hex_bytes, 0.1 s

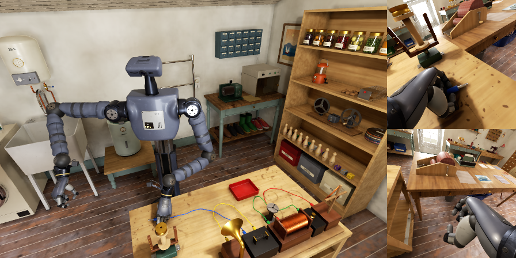R -645 796 670, 35 93 -9, -24 -1 -97, 14, tips 17 26 106, 18 67 108, 6 44 74, -10 40 66, -21 39 60. L -233 953 669, -35 93 -5, -13 0 99, 6, tips 18 -31 106, 18 -61 108, 7 -44 74, -10 -41 66, -21 -40 59. Base. Camera 1798, -2 50 86, 100 4 0

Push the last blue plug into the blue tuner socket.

800800800800800800D9F800800800800800800800800800800800800800800800800800800800800800FA27FD7EF8047FE80D806800800800800800800800800800800800800
